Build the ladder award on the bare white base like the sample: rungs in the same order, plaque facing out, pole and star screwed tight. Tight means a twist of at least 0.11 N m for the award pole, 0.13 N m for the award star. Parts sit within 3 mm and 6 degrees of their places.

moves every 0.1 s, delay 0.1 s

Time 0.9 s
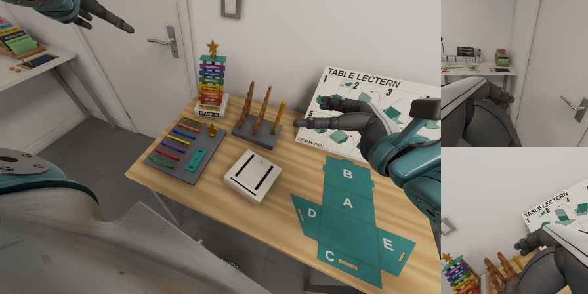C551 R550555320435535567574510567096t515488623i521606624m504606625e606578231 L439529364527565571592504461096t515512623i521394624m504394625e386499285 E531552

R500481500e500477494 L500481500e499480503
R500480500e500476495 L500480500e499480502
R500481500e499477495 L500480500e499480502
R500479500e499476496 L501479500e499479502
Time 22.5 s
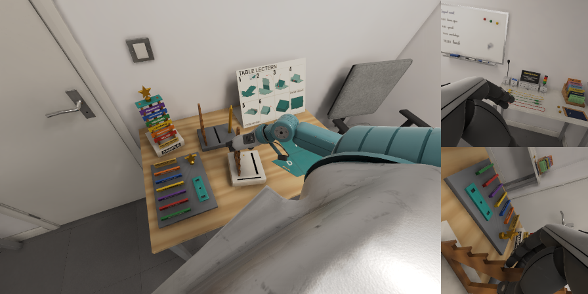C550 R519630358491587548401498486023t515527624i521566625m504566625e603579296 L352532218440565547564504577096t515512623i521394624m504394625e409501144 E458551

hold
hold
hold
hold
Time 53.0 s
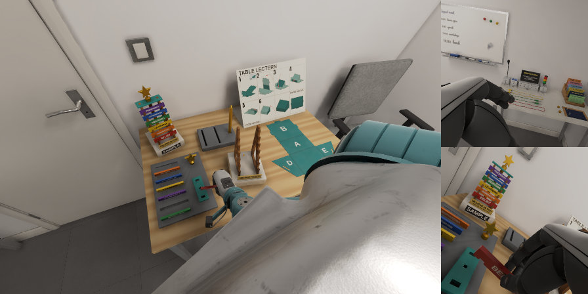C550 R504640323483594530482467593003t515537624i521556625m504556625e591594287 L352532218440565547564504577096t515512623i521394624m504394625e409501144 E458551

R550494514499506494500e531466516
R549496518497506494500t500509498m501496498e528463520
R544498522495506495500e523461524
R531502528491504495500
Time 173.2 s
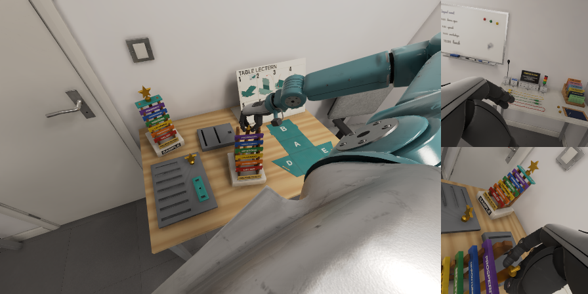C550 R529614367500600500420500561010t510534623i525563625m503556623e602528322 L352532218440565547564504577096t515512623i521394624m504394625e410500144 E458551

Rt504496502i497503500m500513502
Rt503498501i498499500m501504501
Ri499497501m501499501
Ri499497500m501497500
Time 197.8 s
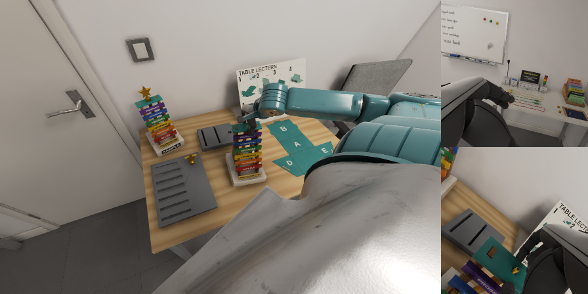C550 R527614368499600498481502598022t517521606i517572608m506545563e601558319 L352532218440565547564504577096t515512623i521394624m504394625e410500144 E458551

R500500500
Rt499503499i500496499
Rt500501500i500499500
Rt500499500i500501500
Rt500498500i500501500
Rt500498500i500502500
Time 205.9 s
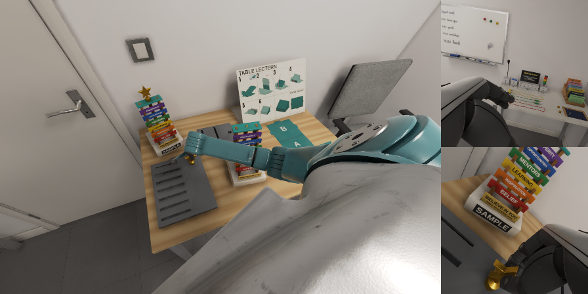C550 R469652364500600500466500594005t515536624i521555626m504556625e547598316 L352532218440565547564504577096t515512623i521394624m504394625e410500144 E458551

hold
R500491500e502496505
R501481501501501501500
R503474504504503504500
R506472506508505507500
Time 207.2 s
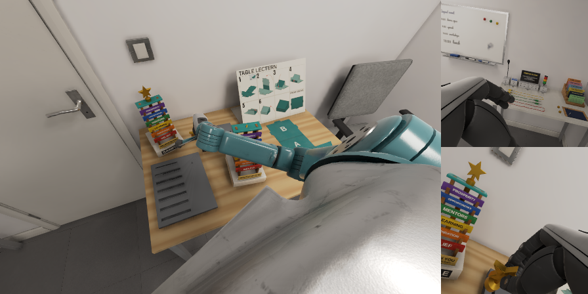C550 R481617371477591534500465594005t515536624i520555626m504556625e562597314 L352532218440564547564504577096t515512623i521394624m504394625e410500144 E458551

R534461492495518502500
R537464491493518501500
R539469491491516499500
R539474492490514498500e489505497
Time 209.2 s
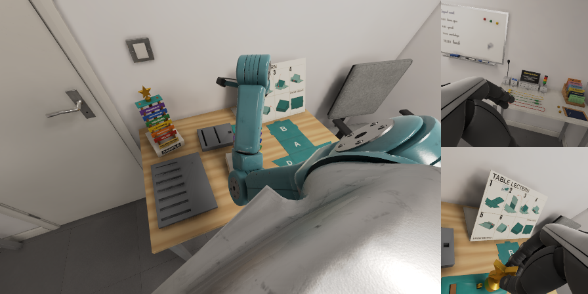C550 R531594369500600500551500586005t515535624i520555626m505556625e520601303 L352532218440565547564504577096t515512623i521394624m504394625e410500144 E458551

R496501499501507500500e503502499
R493503498502513500500e504502499
R493504498502515500500e499501497
R493503498502514500500e494499497
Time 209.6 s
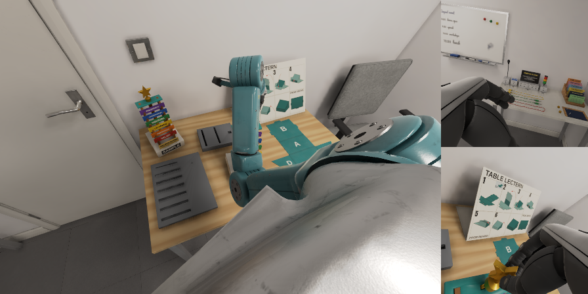C550 R528595368501600502564498577005t515535624i520555626m505556625e521602302 L352532218440565547564504577096t515512623i521394624m504394625e410500144 E458551

R495502499501509500500
R498503499
R500503500
R500503500
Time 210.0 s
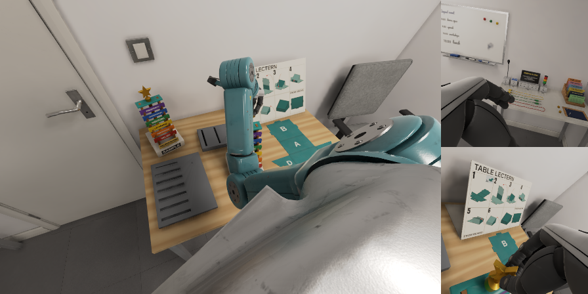C550 R527596368501600503570497572005t515535624i520555626m505556625e519602301 L352532218440565547564504577096t515512623i521394624m504394625e410500144 E458551

R500502500e505502500
R500502500t501514495i500491497e506502501
R500503500
R500503500
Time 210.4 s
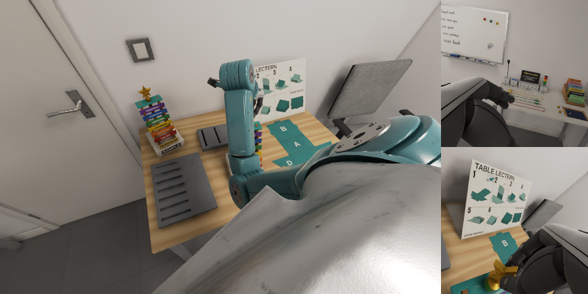C550 R527597368501600503570497572005t515536624i521556626m505556625e521602301 L352532218440565547564504577096t515512623i521394624m504394625e410500144 E458551

hold
hold
hold
R500501500500508500500
R499501500500515500500t501510497i500492497m500497498e487494501
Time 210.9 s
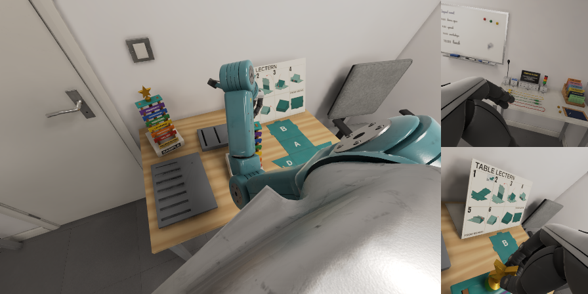C550 R527597368501600503570497571005t515536624i521556626m505557625e520602301 L352532218440564547564504577096t515512623i521394624m504394625e410500144 E458551

R499501500500511500500t501503499i500498499m500499499
Rt500499500i500501500m500499500
Rt501499500i499502500m500501500
Rt501498500i500502500m500501500
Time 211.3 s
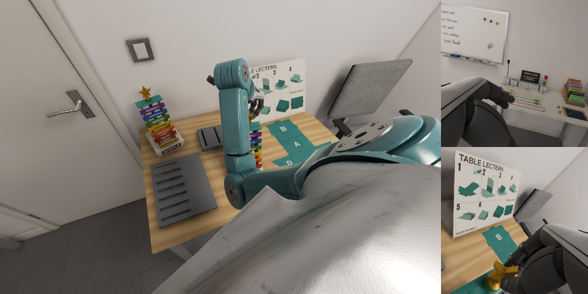C550 R527597368501600503579497561008t515534624i521557626m504558626e518601301 L352532218440564547564504577096t515512623i521394624m504394625e410500144 E458551

Rt501498500i500503500m500502500
Rt500495500i500507500m500505500
Rt500489500i500512499m500512499
Rt500485500i500515499m500515499
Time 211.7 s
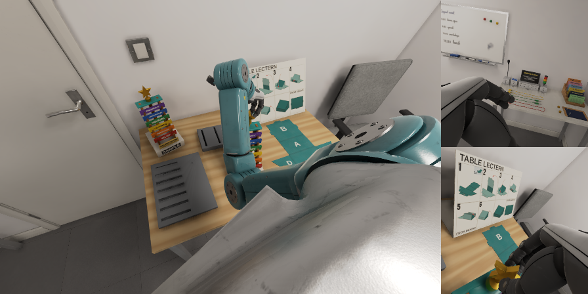C550 R527598368501600503579497561020t515529624i521564626m504564625e518601301 L352532218440565547564504577096t515512623i521394624m504394625e410500144 E458551

Rt500483500i500517500m500516500
Rt500489500i500511500
hold
hold
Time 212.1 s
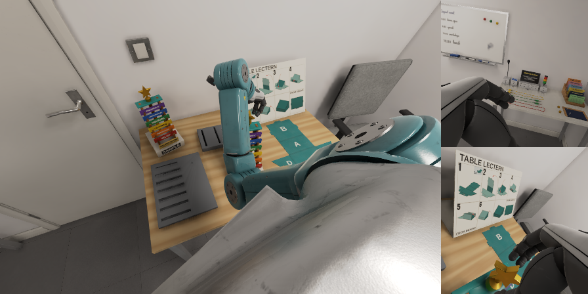C550 R527598368501600503579497561051t515513624i521580625m504580625e518601301 L352532218440565547564504577096t515512623i521394624m504394625e410500144 E458551

hold
R499499501
R497497509499498501500
R495496517497495501500
R498497519498493501500
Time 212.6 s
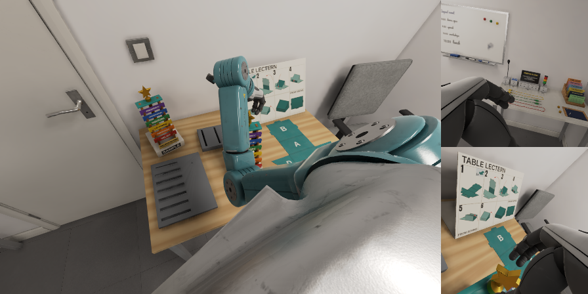C550 R526597372500600501577499564052t515513624i521580625m504580625e517599304 L352532218440565547564504577096t515512623i521394624m504394625e410500144 E458551

R503498518500493501500
R509500517500493500500
R513500517500493500500
R516500513500493500500
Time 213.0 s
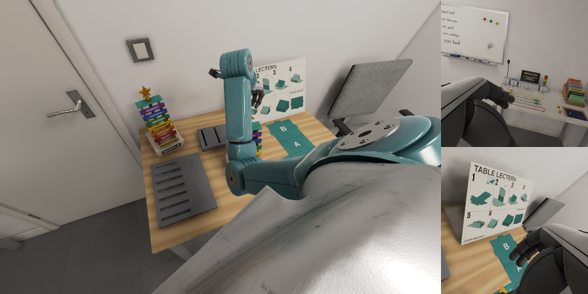C550 R529596379500600500570500572053t515512624i521580625m504580625e519598309 L352532218440565547564504577096t515512623i521394624m504394625e410500144 E458551

R519500506501493500500t500502500
R519500497501493500500t500503500
R517500491500494500500
R510500492500496500500
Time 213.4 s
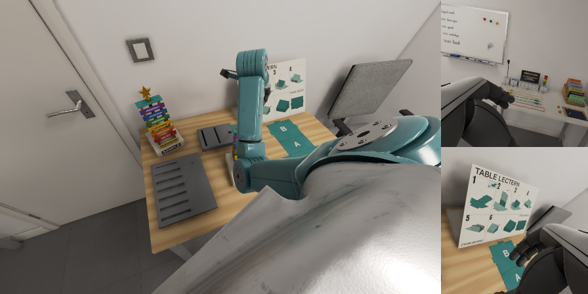C550 R536596379499600501562500578051t517514624i521580625m504580625e524600309 L352532218440565547564504577096t515512623i521394624m504394625e410500144 E458551

Rt498501500
hold
Rt498500500
R500500498t498499500
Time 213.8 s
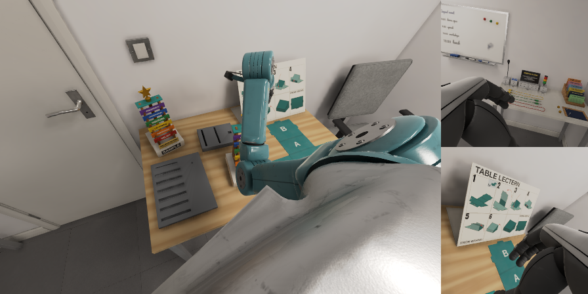C550 R537596378499600501561500579050t516515624i521580625m504580625e525600308 L352532218440565547564504577096t515512623i521394624m504394625e410500144 E458551

R500500491500497500500
R500501483499494499500t498498500
R494501481499493499500
R487500483500493500500t499497500
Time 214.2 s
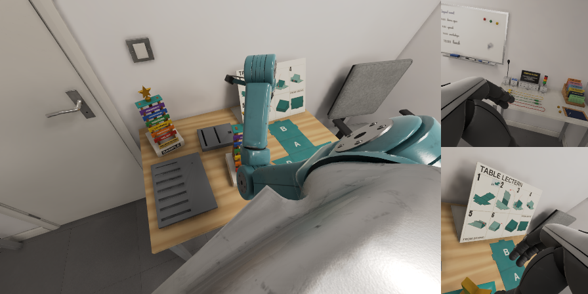C550 R536597373500600500555500583050t514515624i521580625m504580625e526602305 L352532218440565547564504577096t515512623i521394624m504394625e410500144 E458551

R481500489500493500500
R478500496500494500500t500497500
R478500505500494500500t501497500
R480500512500493500500
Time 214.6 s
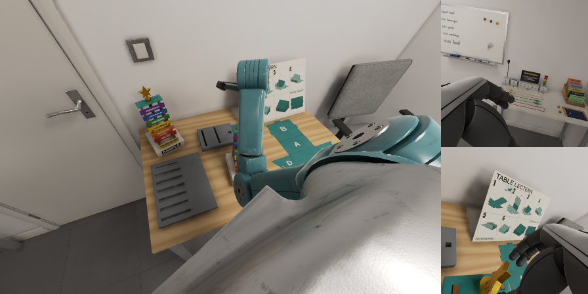C550 R528597371500600500547499588052t513513624i521580625m504580625e523603302 L352532218440565547564504577096t515512623i521394624m504394625e410500144 E458551

R486500518500493500500
R493500522500493500500t502500500e503494514
R501500522500493501500t503501500e507495515
R509500519500493501500
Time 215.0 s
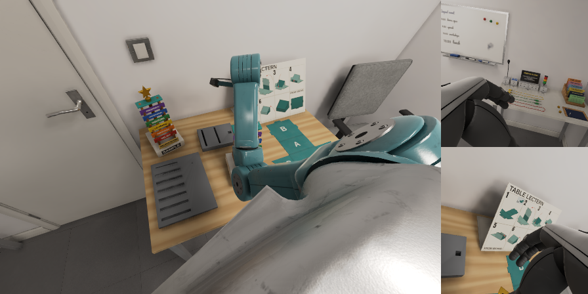C550 R525597379500600500537500593055t514510624i521580625m504580625e523600307 L352532218440565547564504577096t515512623i521394624m504394625e410500144 E458551

R515500513500494500500t502503500
R519500507501494500500
R519501498500493500500t500504500
R517500490500493500500t498503500
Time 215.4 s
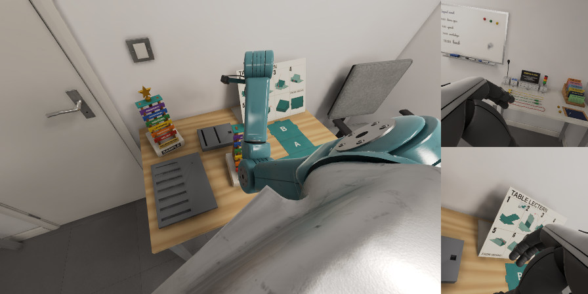C550 R531597382500600500528500596052t518513624i521580625m504580625e528600309 L352532218440565547564504577096t515512623i521394624m504394625e410500144 E458551

R512500484500493500500t498502500
R505500480500493500500t497501500
R496501479500493500500t497499500
R488501481500493500500
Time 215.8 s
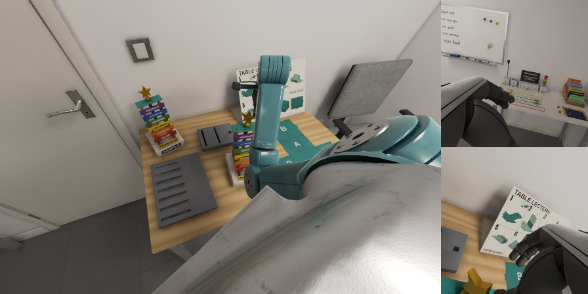C550 R534597374500600501518500598049t515516624i521580625m504580625e531603305 L352532218440565547564504577096t515512623i521394624m504394625e410500144 E458551

R481501487499493500500t499497500
R478500494499493500500
R477500502500493500500t501497501
R479500509500494500500t502497501
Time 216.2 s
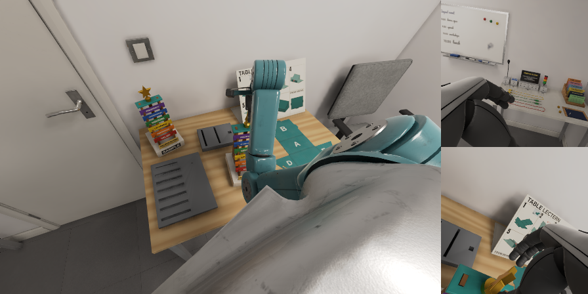C550 R525597371500600500508500600052t513514624i521580625m504580625e528604303 L352532218440565547564504577096t515512623i521394624m504394625e410500144 E458551

R484500516500494500500
R491500520500493500500
R499500521500493500500t502501500
R507500519500493501500t502502499
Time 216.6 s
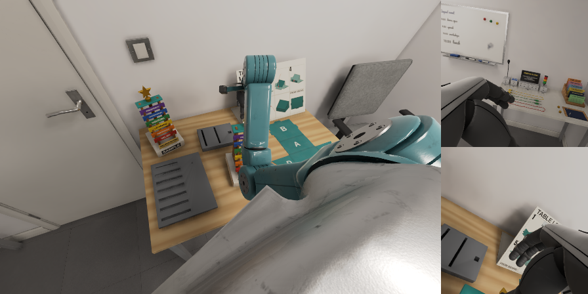C550 R521597379501600499498501600055t515510625i521580625m504580625e528601308 L352532218440565547564504577096t515512623i521394624m504394625e410500144 E458551

R514500515501494501500t501503499e519498511
R518500508501494500500t500504499e527501508
R520500499500493500500e524503503
R518500491500493500500t498502500e518504497
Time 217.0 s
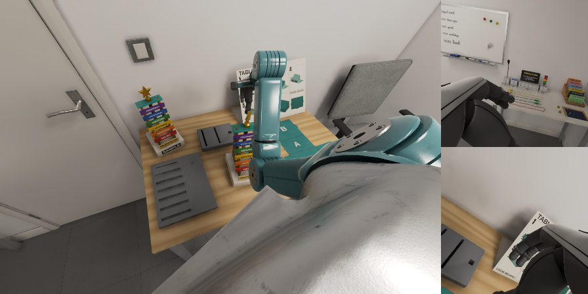C550 R528597382500600500488500599051t517514624i521580625m504580625e536601311 L352532218440565547564504577096t515512623i521394624m504394625e410500144 E458551

R513500484500493500500e518506493
R507501480500493500500t497500500e520507490
R498501478500493500500t498498500e513507489
R490500480500493500500e504505490
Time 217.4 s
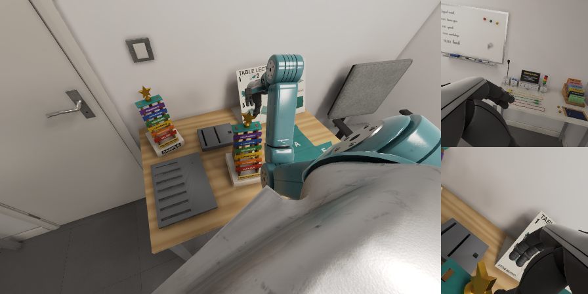C550 R531597375500600501478500598049t514516624i521580625m504580625e543604307 L352532218440565547564504577096t515512623i521394624m504394625e410500144 E458551

R483500485499493500500t500497501e503503494
R478500491500493500500t500497501e506500499
R477500499500493500500t501497500e502499504
R478501507500494500500
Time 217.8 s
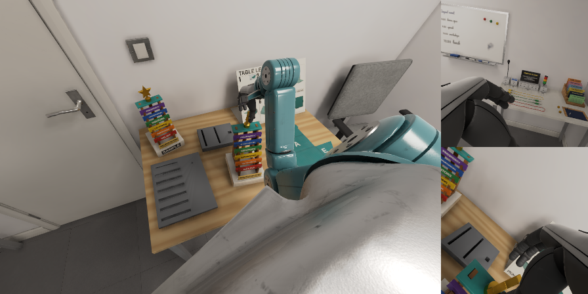C550 R522597371501600500468500595053t513512625i521580625m504580625e545604306 L352532218440565547564504577096t515512623i521394624m504394625e410500144 E458551

R483500514499494501500
R489500518500493501500t502501500
R498500520500493500500t502502500
R505500520500493500500t502503500
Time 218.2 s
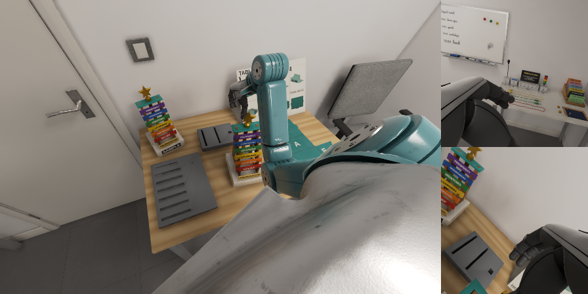C550 R518597378500600500459501591055t515510624i521580625m504580625e544601312 L352532218440565547564504577096t515512623i521394624m504394625e410500144 E458551

R512500515500493501500t501504500
R518500509501493500500
R520500500501494500500t498503500
R519500492500494500500
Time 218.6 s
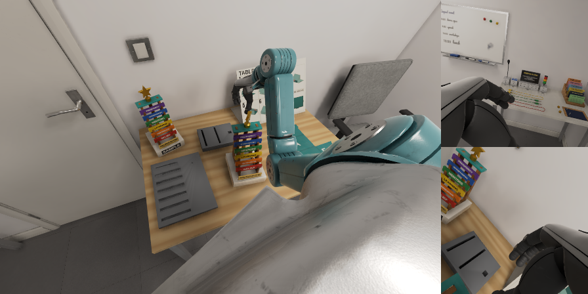C550 R524597381500600500450500586050t517515624i521580625m504580625e548600314 L352532218440565547564504577096t515512623i521394624m504394625e410500144 E458551

R514501485500493500500t497500500e518503492
R509501480500493500500e523503490
R501500478500493500500t498497500e522503490
R492500478500493500500e518502491
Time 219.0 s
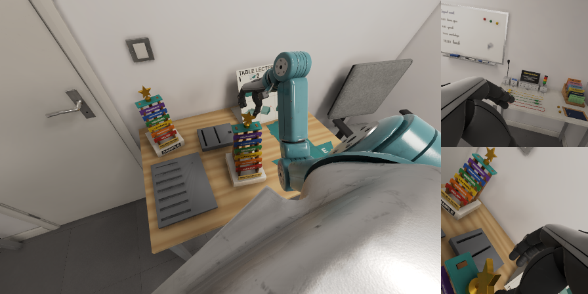C550 R528597374500600501441500581049t514516624i521580625m504580625e556601310 L352532218440565547564504577096t515512623i521394624m504394625e410500144 E458551

R484500483500493500500t500496501e514499496
R480500489499493500500e512497501
R478500497499493500500t502498500e510493507
R478501504500493500500t503500500e509491511
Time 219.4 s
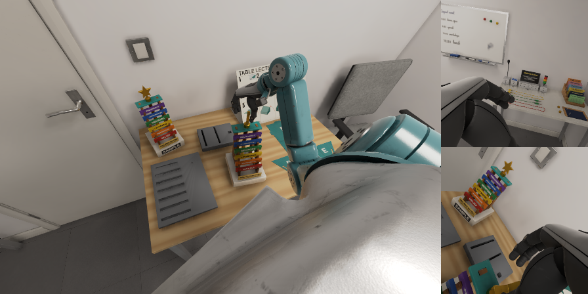C550 R520597369501600500433500574054t513511625i521580625m504580625e562600310 L352532218440564547564504577096t515512623i521394624m504394625e410500144 E458551

R482500512500494501500e510488515
R489500516500494501500t503502500e510487516
R496500516500493501500t502503500e507489513
R500500514500493501500t500504500
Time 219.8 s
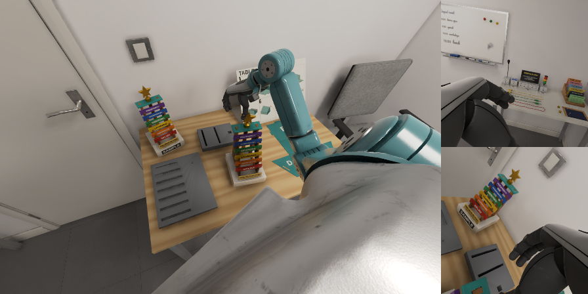C550 R515597375500600500426500567055t517510625i521580625m504580625e566595316 L352532218440565547564504577096t515512623i521394624m504394625e410500144 E458551

R502500510500493500500
R501500506501493500500t497505499
R499498501501490500500
R497497495500487500500t495503499
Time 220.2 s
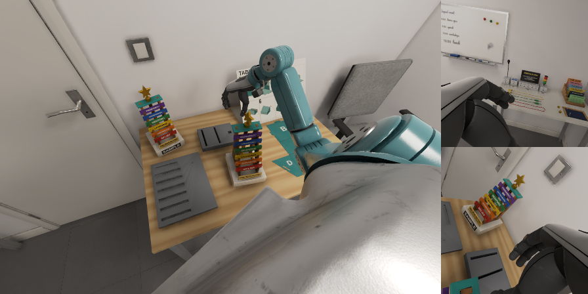C550 R515597377500600500419500558050t519515624i521580625m504580625e567593319 L352532218440565547564504577096t515512623i521394624m504394625e410500144 E458551

R495494485500485500500t495501500e506495502
R496492476500484500500t496499500e515493500
R504492472500485500500t499498500e523492497
R514494474499485500500t501498500e529490494
